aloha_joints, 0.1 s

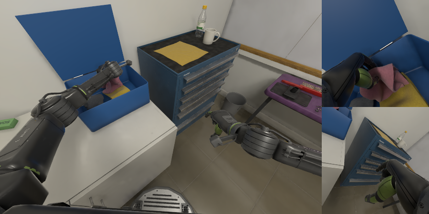R joints 43 71 -64 144 17 -65 72, 401 -198 125, 28 8 -96, 94 16 28, 54, tips 15 -1 125, 15 94 125, 7 43 74, -10 41 66, -21 39 60. L joints 71 26 -69 51 11 -69 82, 733 362 128, 29 26 -92, -62 -68 -39, 9, tips 10 -37 123, 22 -59 125, 4 -62 125, -13 -58 122, -28 -58 109. Torso joints 396. Base. Head 3 49. Camera 101 3 582, 66 3 -75, 5 -100 0
[1.235, 0.457, -1.206, 0.884, 0.187, -1.207, 1.431, 0.09, 0.010, -0.037, 0.123, 0.022, -0.059, 0.125, 0.004, -0.062, 0.125, -0.013, -0.058, 0.122, -0.028, -0.058, 0.109, 0.744, 1.234, -1.118, 2.505, 0.295, -1.128, 1.250, 0.57, 0.015, -0.001, 0.125, 0.015, 0.094, 0.125, 0.007, 0.043, 0.074, -0.010, 0.041, 0.066, -0.021, 0.039, 0.060, 0.396, 0.000, 0.000, 0.000, 0.049, 0.850]

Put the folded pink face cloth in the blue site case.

[1.226, 0.453, -1.206, 0.879, 0.179, -1.202, 1.442, 0.00, 0.017, -0.050, 0.119, 0.020, -0.052, 0.122, 0.004, -0.056, 0.123, -0.012, -0.056, 0.122, -0.028, -0.058, 0.109, 0.744, 1.234, -1.118, 2.505, 0.295, -1.128, 1.250, 0.57, 0.015, -0.001, 0.125, 0.015, 0.093, 0.125, 0.007, 0.043, 0.074, -0.010, 0.041, 0.066, -0.020, 0.039, 0.059, 0.396, 0.000, 0.000, 0.000, 0.048, 0.850]
